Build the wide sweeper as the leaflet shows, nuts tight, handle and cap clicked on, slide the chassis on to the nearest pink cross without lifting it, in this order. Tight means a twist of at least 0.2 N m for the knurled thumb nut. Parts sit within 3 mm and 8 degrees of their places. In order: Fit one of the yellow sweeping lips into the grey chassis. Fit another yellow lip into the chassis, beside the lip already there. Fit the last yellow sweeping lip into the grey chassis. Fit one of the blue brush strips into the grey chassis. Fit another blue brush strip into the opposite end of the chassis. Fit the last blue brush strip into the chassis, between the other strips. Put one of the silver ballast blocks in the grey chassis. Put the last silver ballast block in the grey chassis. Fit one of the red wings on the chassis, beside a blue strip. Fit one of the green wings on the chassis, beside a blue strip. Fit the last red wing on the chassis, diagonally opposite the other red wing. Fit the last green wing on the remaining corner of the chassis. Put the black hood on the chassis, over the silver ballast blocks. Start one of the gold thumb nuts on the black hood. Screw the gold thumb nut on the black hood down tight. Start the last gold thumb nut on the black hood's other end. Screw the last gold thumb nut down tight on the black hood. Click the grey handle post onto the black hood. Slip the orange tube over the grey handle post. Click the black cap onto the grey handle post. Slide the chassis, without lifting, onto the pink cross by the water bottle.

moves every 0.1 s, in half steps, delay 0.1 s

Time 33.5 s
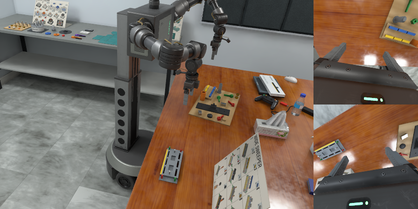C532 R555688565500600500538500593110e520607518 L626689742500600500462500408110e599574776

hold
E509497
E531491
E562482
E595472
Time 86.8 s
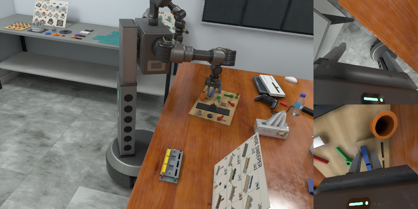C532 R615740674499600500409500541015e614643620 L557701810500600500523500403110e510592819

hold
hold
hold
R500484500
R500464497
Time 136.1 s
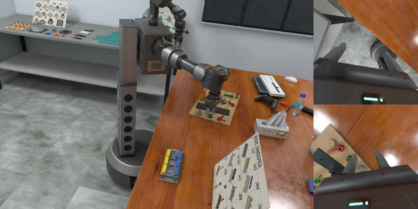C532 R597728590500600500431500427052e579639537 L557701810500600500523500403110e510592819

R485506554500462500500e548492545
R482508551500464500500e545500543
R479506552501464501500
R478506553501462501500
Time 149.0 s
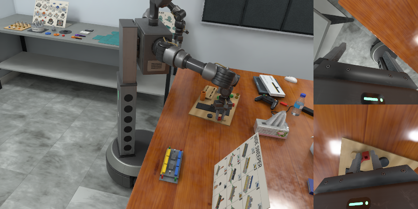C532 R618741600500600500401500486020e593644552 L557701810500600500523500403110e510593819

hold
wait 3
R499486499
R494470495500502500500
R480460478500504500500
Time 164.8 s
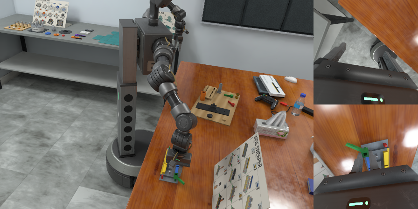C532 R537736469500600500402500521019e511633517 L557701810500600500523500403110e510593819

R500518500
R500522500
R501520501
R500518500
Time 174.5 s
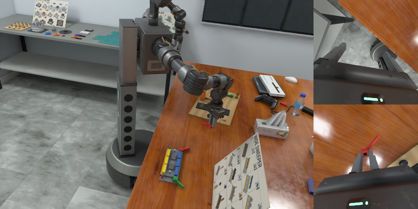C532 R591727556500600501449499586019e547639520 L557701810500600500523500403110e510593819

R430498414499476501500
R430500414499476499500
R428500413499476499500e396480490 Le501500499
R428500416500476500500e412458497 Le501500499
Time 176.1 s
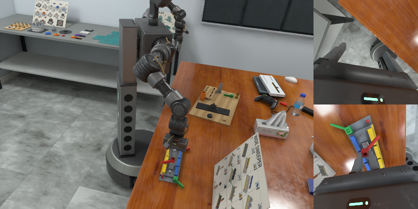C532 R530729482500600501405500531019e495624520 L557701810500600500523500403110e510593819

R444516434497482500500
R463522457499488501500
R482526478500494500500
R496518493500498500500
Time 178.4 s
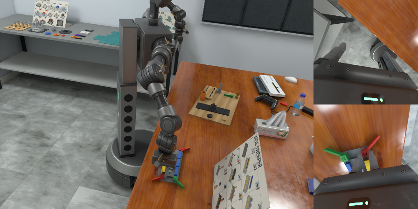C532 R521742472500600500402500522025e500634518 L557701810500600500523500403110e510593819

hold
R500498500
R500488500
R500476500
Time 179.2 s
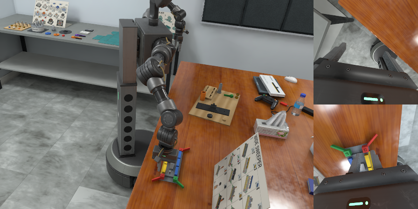C532 R521733472500600500402500522030e499628519 L557701810500600500523500403110e510593819

R501486499
hold
R500500500
hold
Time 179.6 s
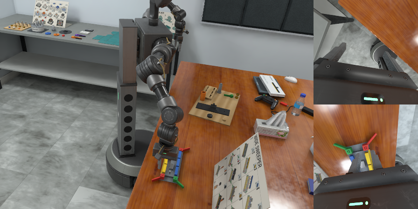C532 R521730472500600500402500522030e498625520 L557701810500600500523500403110e510593819

B500500502
B500500511
B500500528
R504500501 L499500501 B500500542
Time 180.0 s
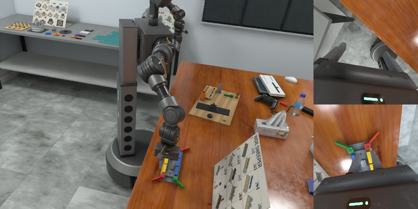C532 R525730473500600500402500520030e500625520 L554701811500600500525500403110e508593820

B500500545
B500500536
B500500519
R496502498
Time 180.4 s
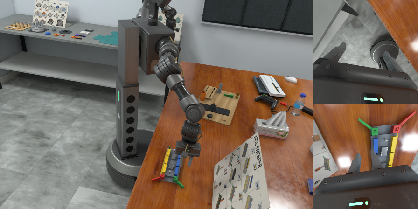C532 R549730479500600500400500508030e520625523 L537701818500600500537500407110e488593821

L502498496
hold
hold
L500502503
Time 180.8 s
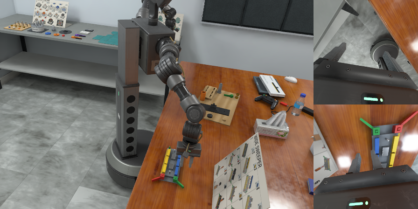C532 R549730479500600500400500508030e519625523 L537701818500600500536500407110e489593821

hold
hold
hold
R508502514
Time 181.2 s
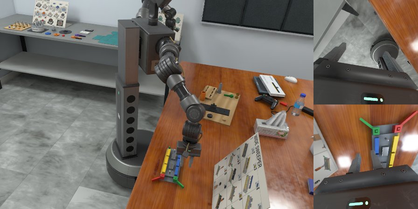C532 R548730479500600500400500508030e519625523 L537701818500600500536500407110e489593821

R518506532500498500500
R529512556500496500500
R540516576500494500500
R549514589500494500500
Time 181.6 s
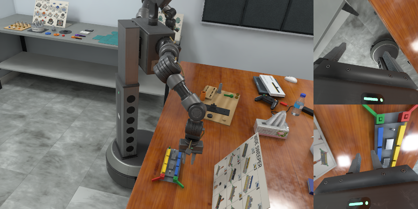C532 R554733490500600500400500505030e517625523 L537701818500600500536500407110e489593821

R552510594500494500500
R553506598500494500500
R553502598500494500500e516510497
R554500596502494499500
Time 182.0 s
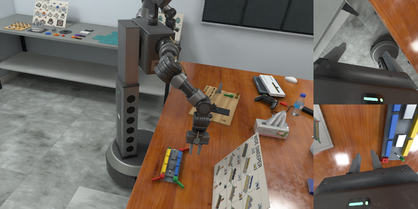C532 R564734508500600499400500502030e519624523 L537701818500600500536500407110e489593821

R554500596503494500500
R553500598501494502500
R553500598500494500500
R552500597500494500500
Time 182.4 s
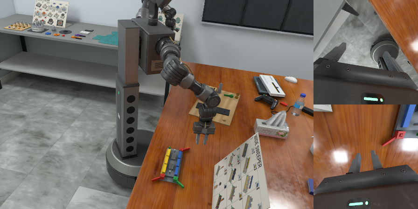C532 R578734532500600499400500497030e530628522 L537701818500600500536500407110e489593821

R552500597501494502500e568528502
R552500597503494500500
R554500596502494499500
R552500597500494500500
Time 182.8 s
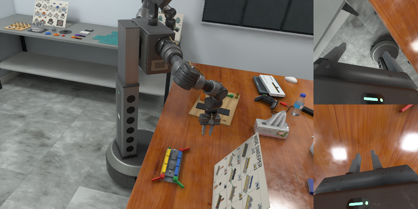C532 R587734550500600500400500493030e541632523 L537701818500600500536500407110e489593821

R553500598500494500500
R554500596500494500500
R553500598500494500500
R553500598500494500500
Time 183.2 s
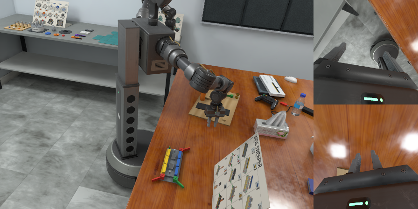C532 R600734574500600500401500488030e567640530 L537701818500600500536500407110e489593821

R552500597500494500500
R552500597500494500500
R554498596500494500500e592518570
R553498598501494502500e591506578
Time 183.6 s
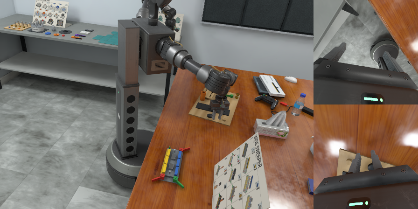C532 R610734592500600500401500484030e583645540 L537701818500600500536500407110e489593821

R552498597500494500500e585490580
R552496597502494499500e580476587
R552492594500494500500e573472590
R554494596500494500500e566482598
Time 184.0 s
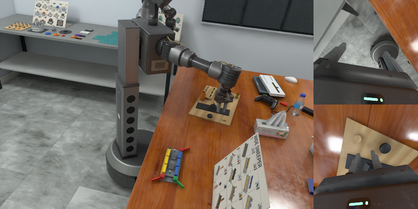C532 R622733613500600500402500480030e602643558 L537701818500600500536500407110e489593821

R552498597500494500500e559484599
R553502598502494499500e554486603
R554502596500494497500
R552500597502494499500
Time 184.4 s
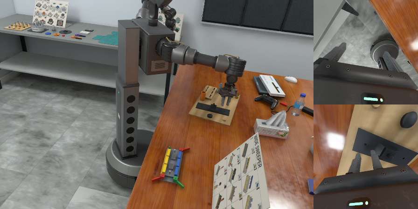C532 R635733637500600500403500475030e617639584 L537701818500600500536500407110e489593821

R552506597500494500500
R552504597500494500500
R553500598500494500500
R554494596500494497500
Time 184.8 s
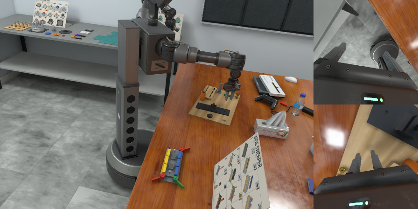C532 R646734658499600500405499470030e622641608 L537701818500600500536500407110e489593821

R551488592500494497500
R545486585502494499500
R539490571502496499500
R529502549499496498500
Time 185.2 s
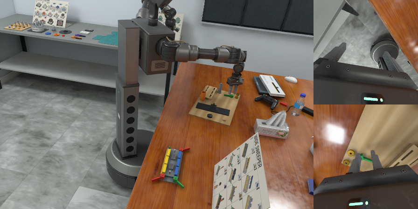C532 R655732674499600500406500467030e622641626 L537701818500600500536500407110e489593821

R514514524499498498500
R506514508
hold
hold
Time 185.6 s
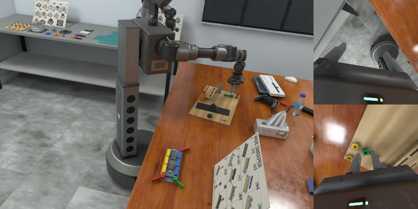C532 R658734679500600500406500466030e620643637 L537701818500600500536500407110e489593821

hold
R498508501
R496518501500502500500
R497522500
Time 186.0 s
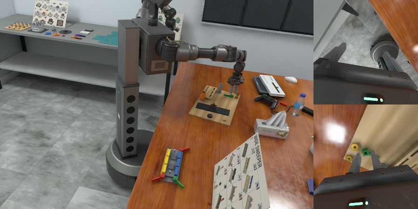C532 R658735679500600500406500466030e620643637 L537701818500600500536500407110e489593821

R500522500
R500522500
R500522500
R500512500
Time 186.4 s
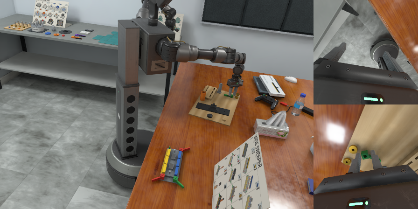C532 R658740679500600500406500466030e619647638 L537701818500600500536500407110e489593821

hold
hold
R500498500500500500470
R500500500
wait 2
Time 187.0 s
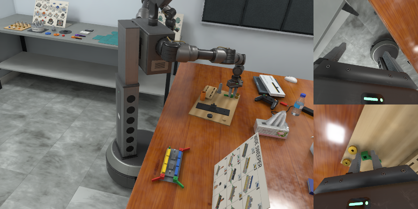C532 R658741680500600500406500466029e619648639 L537701818500600500536500407110e489593821

hold
hold
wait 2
R497484497e502484490
R494470489e507468477
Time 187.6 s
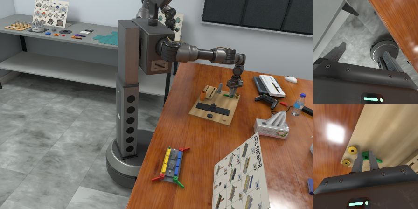C532 R657740679500600500406500466019e619647638 L537701818500600500536500407110e489593821

R482464468500502500500e512468442
R465468444500506500500e517476409
R453470425501508502500e514478389
R448474413501508502500e507470387
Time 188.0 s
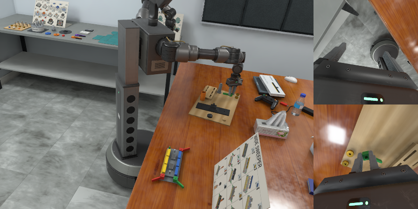C532 R651733669501600500405501470019e622641621 L537701818500600500536500407110e489593821

R445480409501508502500e498464389
R441482411500508503500
R440482410498508501500
R442484408498508501500
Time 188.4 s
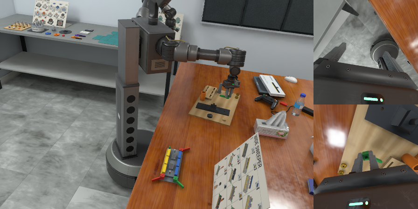C532 R641729652501600500403501475019e621635603 L537701818500600500536500407110e489592821

R445484409501508502500
R443486407500508503500
R443492407498508501500
R445494409498508501500e456496410
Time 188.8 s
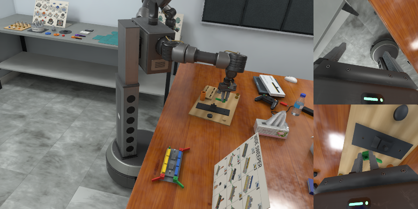C532 R627726630501600500402501481019e613634575 L537701818500600500536500407110e489592821

R443498410498508501500e450498409
R443500410500508500500e443500413
R442502408501508502500
R445502409501510502500
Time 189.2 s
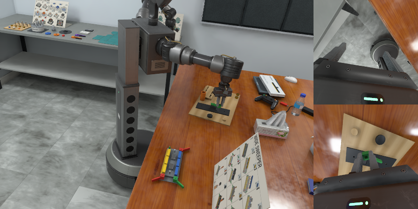C532 R615725610501600501401501487019e600634556 L537701818500600500536500407110e489592821

R443504407498510501500
R443502410498508501500
R443502410498508501500
R443504410500508500500
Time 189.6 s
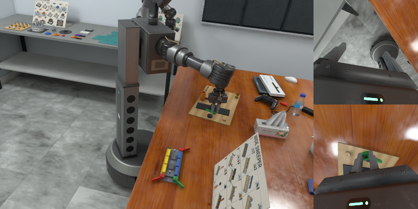C532 R604726593500600500400500493019e587636542 L537701818500600500536500407110e489593821

R441504411500508500500
R440504412500508500500
R437504415500508500500
R434504417498508501500e379494464 Le499500498
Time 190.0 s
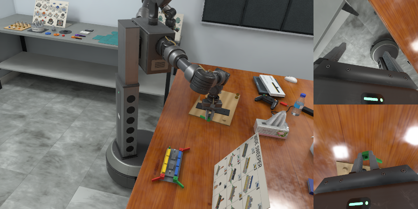C532 R591727574500600501400500499019e562640528 L537701818500600500536500407110e489593821

R428504420498508501500e385472475 Le499500498
R426502424500508500500e388454485
R423502426499510498500e388446492
R420502429499510498500e388458500
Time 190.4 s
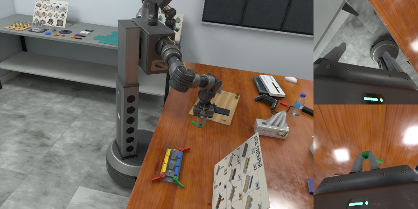C532 R576728557500600501400500506019e536635522 L537701818500600500536500407110e489593821

R418504433500508500500e388476508
R416506434500508500500e389486515
R417506435500508500500e393484520
R416506434500508500500e398488526
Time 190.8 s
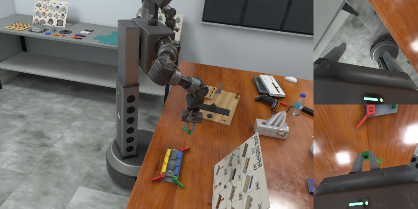C532 R555729540500600500401500513019e506627524 L537701818500600500536500407110e489593821

R417506435500508500500e410490529
R419508437498508501500e419494529
R422508442498508501500e437486527
R433510449500508500500e465472520
